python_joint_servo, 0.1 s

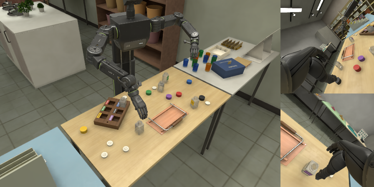R joints 87 41 -101 68 78 -42 24, 682 -258 171, 0 0 -100, 98 19 0, 75, tips 13 -4 105, 18 82 106, 3 84 105, -10 84 102, -24 84 88. L joints 92 111 -107 121 147 -30 -74, 398 361 252, 38 -32 -86, -66 56 -50, 54, tips 12 -6 104, 17 -72 105, 3 -73 106, -11 -73 102, -23 -75 92. Torso joints 774. Base. Camera 1406 -689 970, -68 40 -61, 49 87 2
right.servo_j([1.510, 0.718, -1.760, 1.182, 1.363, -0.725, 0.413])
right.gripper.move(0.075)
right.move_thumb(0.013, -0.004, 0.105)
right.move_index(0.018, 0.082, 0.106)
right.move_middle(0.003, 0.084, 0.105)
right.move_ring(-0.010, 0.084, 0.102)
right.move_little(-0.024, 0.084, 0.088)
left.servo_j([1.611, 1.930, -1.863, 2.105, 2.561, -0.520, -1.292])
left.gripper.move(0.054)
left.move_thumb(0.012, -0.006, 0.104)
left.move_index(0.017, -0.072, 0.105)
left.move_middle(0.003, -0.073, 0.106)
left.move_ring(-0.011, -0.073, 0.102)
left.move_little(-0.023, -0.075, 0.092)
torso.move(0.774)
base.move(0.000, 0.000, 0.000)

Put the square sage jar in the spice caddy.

right.servo_j([1.450, 0.697, -1.763, 1.141, 1.342, -0.668, 0.413])
right.gripper.move(0.059)
right.move_thumb(0.013, 0.004, 0.105)
right.move_index(0.018, 0.075, 0.105)
right.move_middle(0.003, 0.077, 0.105)
right.move_ring(-0.010, 0.076, 0.102)
right.move_little(-0.023, 0.078, 0.090)
left.move_little(-0.023, -0.074, 0.092)
